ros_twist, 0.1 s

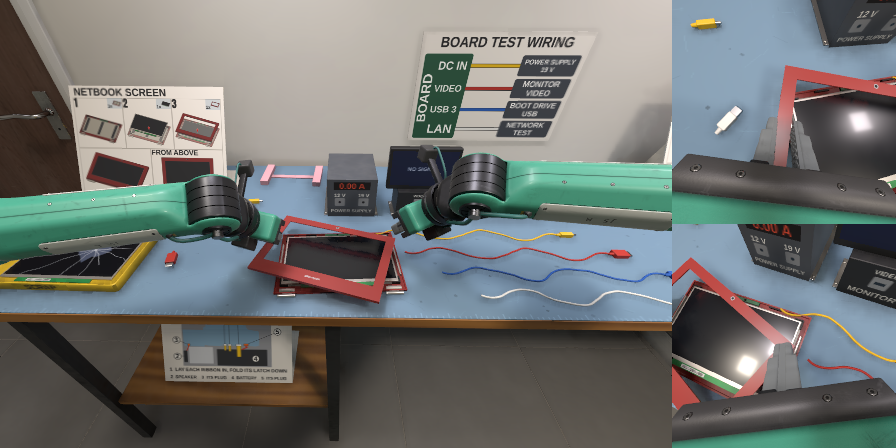R 608 -124 936, 53 34 -78, 54 -84 0, 0. L 620 143 905, 60 -19 -78, -31 -95 -1, 17. Base. Head 0 38. Camera 141 1 1309, 79 1 -61, 1 -100 0

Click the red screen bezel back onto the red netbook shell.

right_twist: {linear: {x: 0.002, y: -0.004, z: -0.002}, angular: {x: 0.00, y: 0.00, z: 0.00}}
right_gripper: {position: 0.000}
left_twist: {linear: {x: -0.055, y: -0.045, z: 0.005}, angular: {x: -0.09, y: -0.01, z: 0.66}}
left_gripper: {position: 0.000}
cmd_vel: {linear: {x: 0.000, y: 0.000}, angular: {z: 0.00}}
head: {pan: 0.00, tilt: 0.00}
